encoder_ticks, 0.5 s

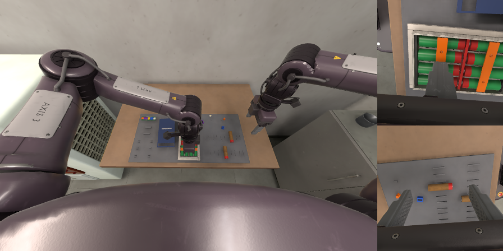R joints 119 60 -123 116 -77 9 54, 426 -281 157, 0 0 -100, -100 1 0, 80. L joints 93 10 -113 107 -68 -3 95, 355 -4 46, 0 1 -100, 100 -1 0, 0. Torso joints 809. Base. Head 0 58. Camera 125 -2 626, 53 0 -85, 0 -100 0
3403,2728,649,3366,1169,2154,2657,80,3110,2165,766,3270,1273,2010,3130,0,809,0,0,2048,2047,2708

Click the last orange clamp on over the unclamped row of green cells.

3402,2727,649,3365,1169,2155,2656,80,3097,2161,756,3257,1282,2001,3122,0,809,0,0,2048,2047,2708
